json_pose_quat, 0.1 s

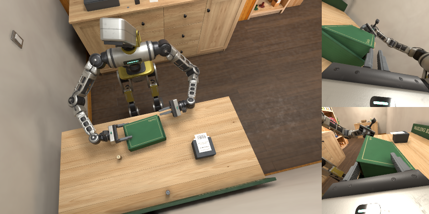R 502 -121 106, -6 99 -13, 99 7 14, 84. L 439 105 128, 10 -99 3, -86 -7 51, 13. Base. Camera 873 43 1132, -43 6 -90, 23 97 -4
{"right": {"position": [0.502, -0.121, 0.106], "rotation": [0.447, -0.478, -0.580, -0.485], "gripper": 0.084}, "left": {"position": [0.439, 0.105, 0.128], "rotation": [0.605, 0.622, -0.313, 0.386], "gripper": 0.013}, "base": [0.000, 0.000, 0.000]}

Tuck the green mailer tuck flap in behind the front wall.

{"right": {"position": [0.481, -0.125, 0.103], "rotation": [0.446, -0.472, -0.585, -0.486], "gripper": 0.095}, "left": {"position": [0.438, 0.105, 0.128]}}
